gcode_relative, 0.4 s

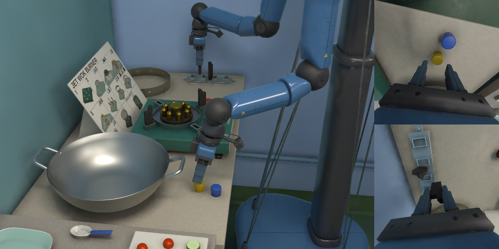R 394 -454 111, 1 -1 -100, 6 100 -1, 30. L 404 337 59, 24 -4 -97, 15 99 0, 45. Base. Camera 409 1467 866, 2 -87 -49, -100 -1 -2

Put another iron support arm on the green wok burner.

T1 G91 G1 X39.9 Y86.0 Z13.0 A0.2 B-0.1 C10.2 S0.4
